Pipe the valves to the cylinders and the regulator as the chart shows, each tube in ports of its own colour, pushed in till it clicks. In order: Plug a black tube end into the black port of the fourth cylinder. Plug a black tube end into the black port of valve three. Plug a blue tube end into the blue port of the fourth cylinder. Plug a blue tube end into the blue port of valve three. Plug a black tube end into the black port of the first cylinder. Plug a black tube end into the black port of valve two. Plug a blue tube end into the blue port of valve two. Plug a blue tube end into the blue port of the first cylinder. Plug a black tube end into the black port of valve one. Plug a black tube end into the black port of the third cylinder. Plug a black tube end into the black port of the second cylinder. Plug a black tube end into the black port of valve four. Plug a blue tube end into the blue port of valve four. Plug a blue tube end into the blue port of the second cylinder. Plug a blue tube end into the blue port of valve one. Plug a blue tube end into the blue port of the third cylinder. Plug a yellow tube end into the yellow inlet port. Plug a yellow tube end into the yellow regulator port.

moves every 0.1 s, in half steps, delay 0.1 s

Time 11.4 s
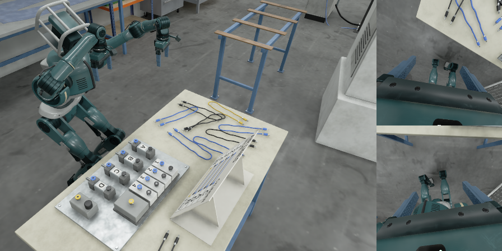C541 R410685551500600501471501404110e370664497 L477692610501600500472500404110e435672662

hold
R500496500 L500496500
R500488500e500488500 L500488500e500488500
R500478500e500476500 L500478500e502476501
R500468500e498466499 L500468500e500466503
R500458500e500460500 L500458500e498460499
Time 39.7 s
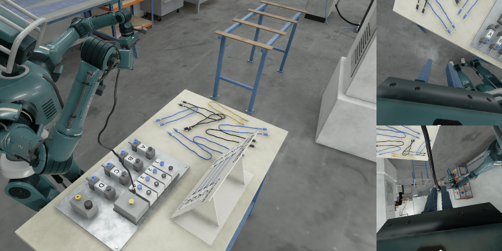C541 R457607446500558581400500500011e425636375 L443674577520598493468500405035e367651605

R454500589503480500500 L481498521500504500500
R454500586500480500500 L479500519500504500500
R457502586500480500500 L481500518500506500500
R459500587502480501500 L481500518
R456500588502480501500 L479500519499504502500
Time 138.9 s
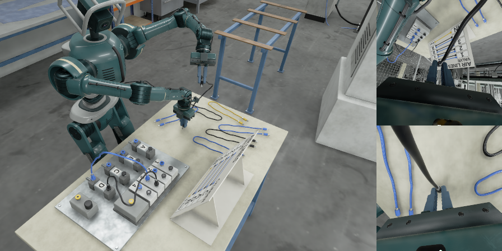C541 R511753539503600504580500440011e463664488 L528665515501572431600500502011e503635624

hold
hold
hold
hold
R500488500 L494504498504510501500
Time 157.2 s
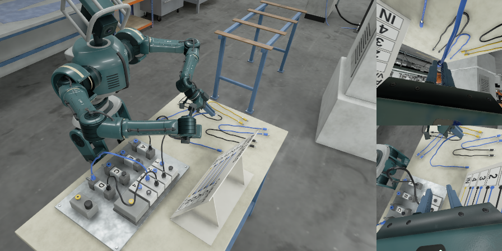C541 R513691456501576565600500499035e438654424 L544710525571570497504500600011e516663600

R543534542502506501500e536510526 L447442537502476504500e500458497
R546540552503508500500e534518525 L459450529502484504500e497450498
R548548564503510500500e533522526 L472456519500492503500e493442499
R546550570503512500500e532522528 L484460510500496503500e492442501
R536550564 L495458503e490446503
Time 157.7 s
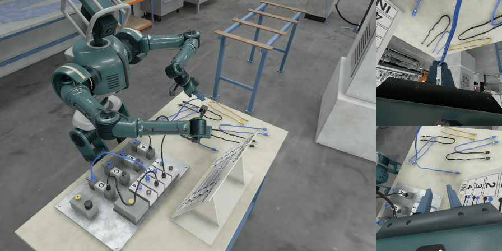C541 R525702470504575566600501492035e448658431 L533696533569572508489500599011e515650601

R524548553501504498500 L501454498e488448498
R514544540 L509452495e490460497
R508540532500500500500 L513452490e493472497
R507540533500496500500 L516450490e493474497
R507544533 L516448490e488462496
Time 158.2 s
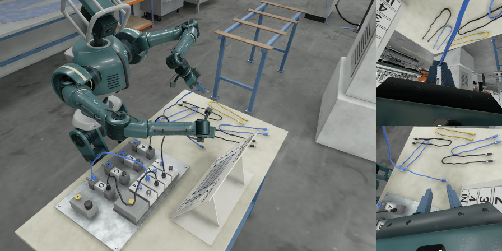C541 R530714482506574567600501490035e453664436 L534684531568573508488500599011e513640600

R505544535498498499500 L516446490e485456496
R504542534498498499500 L515446491e487464494
R504542534500496500500 L515448491
R506542531500496500500 L516452490
R506530525 L512464492
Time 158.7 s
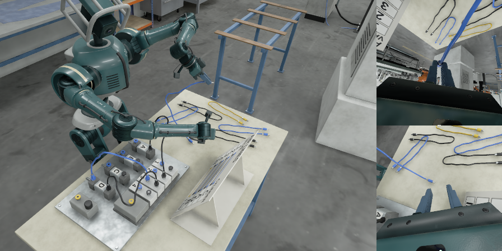C541 R531726492504574567600501494035e457670442 L539669529568573508488500599011e510631599

R503518515 L507476495
R501508506500500500500 L501488498
hold
hold
hold
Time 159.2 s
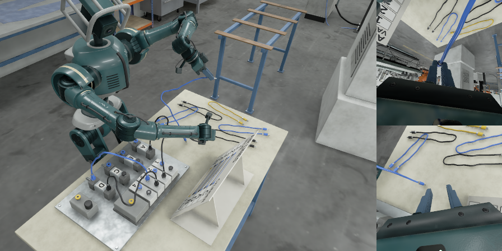C541 R531729495503574567600500494035e458672443 L540665528568573508488500599011e509630598

R500500500
hold
hold
hold
hold
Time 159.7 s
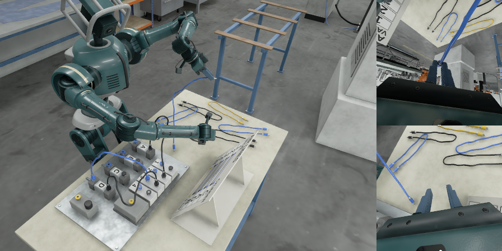C541 R531729495503574567600500494035e458672443 L540665528568573508488500599011e509630598

hold
hold
hold
hold
hold
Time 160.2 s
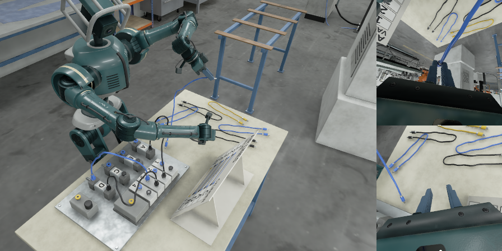C541 R531729495503574567600500494035e458672443 L540665528568573508488500599011e509630598

hold
hold
hold
hold
hold
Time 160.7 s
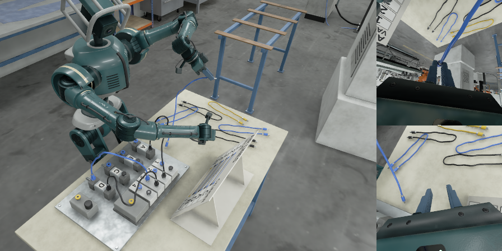C541 R531729495503574567600500494035e458672443 L540665528568573508488500599011e509630598

hold
hold
R498500486500498500500
R495500465
R490500436500496500500
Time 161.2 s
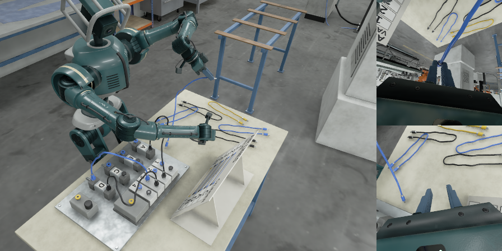C541 R531729493503574567600500495035e457672442 L540665528568573508488500599011e509630598

R486502412500494500500 L500500500
R485502401500492500500e488498486
R485500403500492500500e493496492
R489498427e495500496
R492500453500496500500e500502503 L500500500
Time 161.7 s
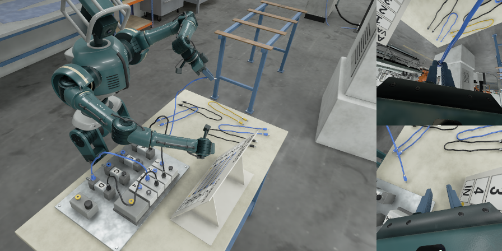C541 R527729469499574567600500501035e454673439 L540665528568573508488500599011e509630598

R496502479
hold
R500500500
hold
R499500502498500499500
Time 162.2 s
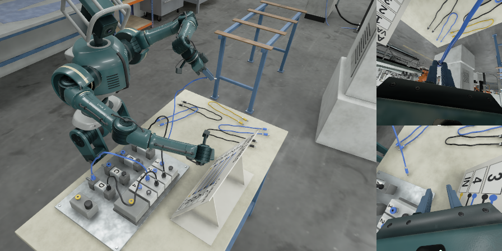C541 R527729465498574567600500502035e455673440 L540665528568573508488500599011e509630598

R488502508491502498500
R473502517484504500500
R458502528477508500500
R447504534470508499500
R434506544463510501500e462442464 Le500500500
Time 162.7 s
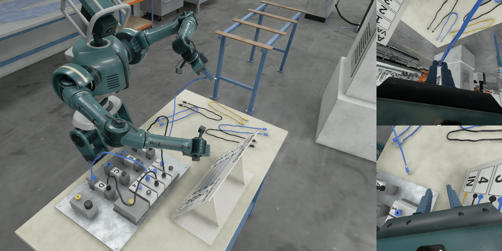C541 R520730470501583556600500498035e445666429 L540665528568573508488500599011e509630598

R425508553459510503500e477432481
R425516555459510503500e496434502
R434526554463510504500
R441536555467510507500
R445544556468508505500
